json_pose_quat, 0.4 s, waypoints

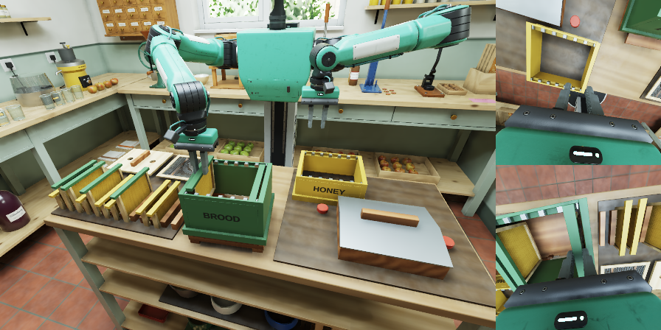R 741 -90 210, 0 0 -100, 7 -100 0, 17. L 464 213 261, 0 0 -100, 8 -100 0, 30. Camera 1273 218 587, -81 -25 -52, -28 96 -4
{"right": {"position": [0.741, -0.090, 0.210], "rotation": [0.000, 0.999, 0.037, 0.002], "gripper": 0.017}, "left": {"position": [0.464, 0.213, 0.261], "rotation": [0.002, -0.999, -0.039, -0.001], "gripper": 0.030}}

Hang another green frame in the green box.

{"right": {"position": [0.741, -0.090, 0.204], "gripper": 0.000}, "left": {"position": [0.464, 0.214, 0.261]}}
